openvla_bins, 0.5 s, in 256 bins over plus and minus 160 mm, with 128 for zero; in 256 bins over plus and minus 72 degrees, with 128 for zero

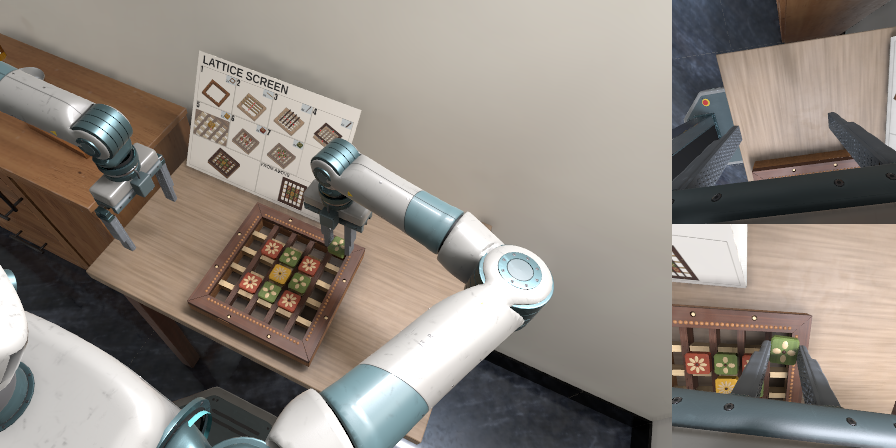R 7 44 975, 2 57 82, 87 39 -29, 39. L -393 -10 935, -5 54 84, 42 -75 51, 128. Base. Camera 940, 5 -54 -84

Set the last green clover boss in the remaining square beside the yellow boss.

39 140 122 127 128 122 0 128 128 128 128 128 128 255 128 128 128
